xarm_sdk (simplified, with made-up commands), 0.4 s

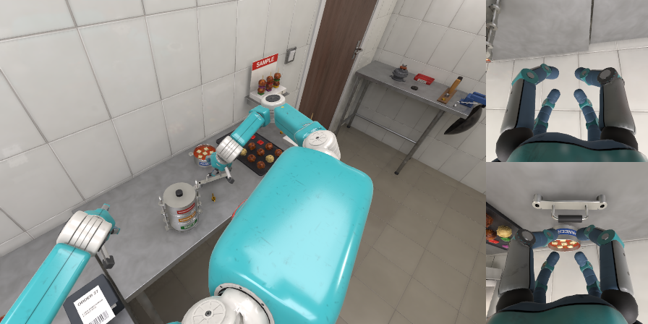R 398 -236 124, 44 -27 -85, 89 28 37, 37, tips 0 -25 123, 25 0 123, 0 25 123, -25 0 123. L 457 220 258, 59 -28 -76, -18 87 -47, 34, tips 0 23 123, 24 0 123, 0 -24 123, -24 0 123. Base. Camera -22 345 863, 33 -63 -70, -86 -51 6
right.set_servo_cartesian([398.4, -235.9, 123.9, 156.8, 21.6, 98.7])
right.set_gripper_position(248)
right.move_thumb(0.0, -25.0, 123.2)
right.move_index(25.5, 0.0, 123.1)
right.move_middle(0.0, 25.1, 122.9)
right.move_ring(-25.1, 0.0, 122.9)
left.set_servo_cartesian([456.6, 220.2, 258.5, -148.4, 27.5, -152.4])
left.set_gripper_position(227)
left.move_thumb(0.0, 23.4, 123.1)
left.move_index(23.8, 0.0, 123.5)
left.move_middle(0.0, -23.7, 123.4)
left.move_ring(-23.8, 0.0, 123.4)
base.move(0.0, 0.0, 0.0)

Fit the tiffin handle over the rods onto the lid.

right.set_servo_cartesian([402.0, -236.2, 122.4, 157.0, 21.5, 98.8])
right.set_gripper_position(247)
right.move_index(25.4, 0.0, 123.1)
right.move_middle(0.0, 25.0, 123.0)
right.move_ring(-25.0, 0.0, 123.0)
left.set_servo_cartesian([460.7, 219.6, 256.9, -148.5, 27.3, -152.5])
left.move_thumb(0.0, 23.2, 123.0)
left.move_index(23.9, 0.0, 123.4)
left.move_middle(0.0, -23.8, 123.4)
left.move_ring(-23.9, 0.0, 123.3)
base.move(-1.4, -0.3, 0.3)
